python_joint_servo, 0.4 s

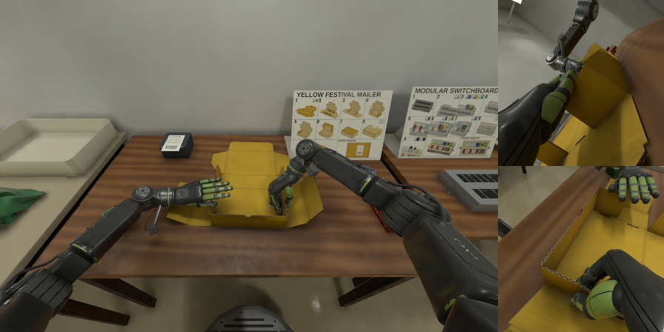R joints 62 27 -70 66 101 -88 -49, 448 -117 24, -42 -16 -90, -4 99 -15, 0, tips 16 40 124, 21 52 126, 5 53 125, -13 45 121, -27 49 109. L joints 26 40 -38 79 128 -57 -108, 483 131 20, 32 -61 -73, 6 78 -62, 25, tips 50 -109 69, 27 -143 97, 4 -154 102, -17 -142 101, -39 -121 88. Torso joints 393. Base. Head 0 45. Camera 101 1 585, 71 0 -71, 0 -100 0
right.servo_j([1.076, 0.466, -1.213, 1.145, 1.759, -1.531, -0.859])
right.gripper.move(0.000)
right.move_thumb(0.016, 0.040, 0.124)
right.move_index(0.021, 0.052, 0.126)
right.move_middle(0.005, 0.053, 0.125)
right.move_ring(-0.013, 0.045, 0.121)
right.move_little(-0.027, 0.049, 0.109)
left.servo_j([0.461, 0.701, -0.656, 1.371, 2.235, -0.996, -1.890])
left.gripper.move(0.025)
left.move_thumb(0.050, -0.109, 0.069)
left.move_index(0.027, -0.143, 0.097)
left.move_middle(0.004, -0.154, 0.102)
left.move_ring(-0.017, -0.142, 0.101)
left.move_little(-0.039, -0.121, 0.088)
torso.move(0.393)
base.move(0.000, 0.000, 0.000)
head.move(-0.001, 0.785)

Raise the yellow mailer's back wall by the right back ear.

right.servo_j([1.081, 0.466, -1.214, 1.168, 1.755, -1.535, -0.833])
right.move_thumb(0.017, 0.039, 0.124)
right.move_index(0.021, 0.054, 0.125)
right.move_middle(0.005, 0.054, 0.125)
right.move_ring(-0.013, 0.047, 0.121)
right.move_little(-0.027, 0.051, 0.109)
left.servo_j([0.452, 0.689, -0.659, 1.355, 2.218, -0.985, -1.923])
left.gripper.move(0.034)
left.move_thumb(0.060, -0.099, 0.078)
left.move_middle(0.004, -0.153, 0.103)
left.move_ring(-0.018, -0.145, 0.097)
left.move_little(-0.040, -0.123, 0.085)
